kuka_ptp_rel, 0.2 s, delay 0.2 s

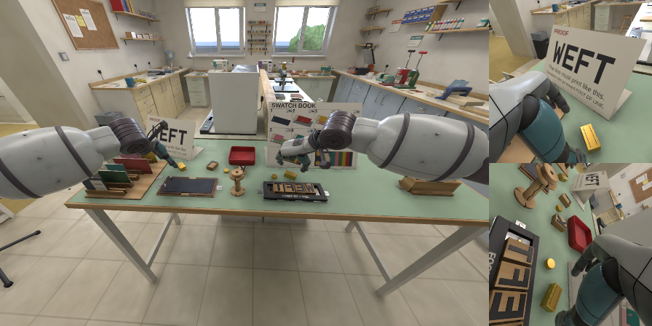R joints 115 65 -86 115 65 -51 -3, 752 -270 71, 32 -24 -92, 61 79 1, 47, tips 21 12 153, 21 104 155, 9 54 92. L joints 112 54 -84 103 47 -66 100, 864 247 67, 24 -35 -91, -82 -57 0, 49, tips 21 -10 153, 21 -105 155, 9 -54 93. Torso joints 390. Camera 238 -10 476, 80 -10 -59, -12 -99 0

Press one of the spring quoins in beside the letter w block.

R: PTP_REL {A1 -1.33, A2 -0.17, A3 -0.18, A4 -0.61, A5 -1.15, A6 1.15, A7 0.07}
R: GRIP(36.7)
R: SET_thumb({thumb_x 0.5, thumb_y 4.8, thumb_z 0.0})
R: SET_index({index_x 0.5, index_y -4.4, index_z 0.0})
L: PTP_REL {A1 0.01, A2 0.06, A3 0.01, A4 0.08, A5 -0.01, A6 -0.01, A7 0.03}
L: GRIP(49.2)
